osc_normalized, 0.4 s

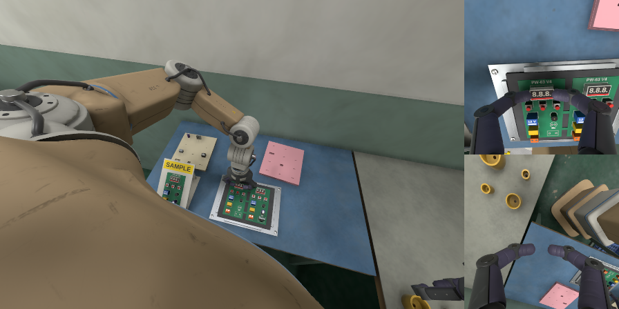R 318 -293 201, 0 0 -100, -74 67 0, 18, tips 0 -18 130, 0 17 131. L 305 206 19, -1 -2 -100, 43 -90 1, 30, tips 0 24 130, 0 -23 130. Base. Head 40 55. Camera 72 46 655, 44 37 -82, 64 -77 0

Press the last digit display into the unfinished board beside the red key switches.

[0.000, 0.000, 0.000, 0.000, 0.000, 0.000, 0.71, 0.000, 0.000, 0.000, 0.000, 0.000, 0.000, 0.000, 0.000, -0.018, 0.000, 0.000, 0.000, 0.76, 0.000, 0.000, 0.000, 0.000, 0.000, 0.000, 0.000, 0.000, 0.000, 0.000, 0.000]
